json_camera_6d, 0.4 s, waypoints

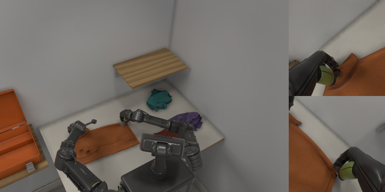R -140 177 1807, -16 60 79, -60 -69 41, 0, tips 15 48 121, 18 59 126, 4 54 124, -13 50 122, -28 53 109. L -428 251 1737, -5 71 70, 53 61 -59, 0, tips 16 -46 120, 19 -61 125, 4 -57 124, -13 -54 122, -28 -56 110. Base. Camera 1429, 5 -72 -70
{"right": {"position": [-0.140, 0.177, 1.807], "rotation": [-0.785, 0.408, -0.466, -0.600, -0.690, 0.406], "gripper": 0.000, "thumb": [0.015, 0.048, 0.121], "index": [0.018, 0.059, 0.126], "middle": [0.004, 0.054, 0.124], "ring": [-0.013, 0.050, 0.122], "little": [-0.028, 0.053, 0.109]}, "left": {"position": [-0.428, 0.251, 1.737], "rotation": [0.846, -0.343, 0.409, 0.532, 0.609, -0.588], "gripper": 0.000, "thumb": [0.016, -0.046, 0.120], "index": [0.019, -0.061, 0.125], "middle": [0.004, -0.057, 0.124], "ring": [-0.013, -0.054, 0.122], "little": [-0.028, -0.056, 0.110]}, "base": [0.000, 0.000, 0.000]}

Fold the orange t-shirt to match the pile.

{"right": {"position": [-0.136, 0.179, 1.798], "rotation": [-0.785, 0.407, -0.467, -0.585, -0.735, 0.343], "gripper": 0.000, "thumb": [0.019, 0.070, 0.108], "index": [0.020, 0.038, 0.117], "middle": [0.005, 0.046, 0.121], "ring": [-0.013, 0.051, 0.122], "little": [-0.028, 0.053, 0.109]}, "left": {"position": [-0.417, 0.237, 1.695], "rotation": [0.846, -0.344, 0.408, 0.532, 0.607, -0.591], "gripper": 0.001, "thumb": [0.020, -0.067, 0.109], "index": [0.020, -0.041, 0.118], "middle": [0.005, -0.049, 0.121], "ring": [-0.013, -0.054, 0.122], "little": [-0.028, -0.057, 0.110]}, "base": [0.000, 0.000, 0.000]}
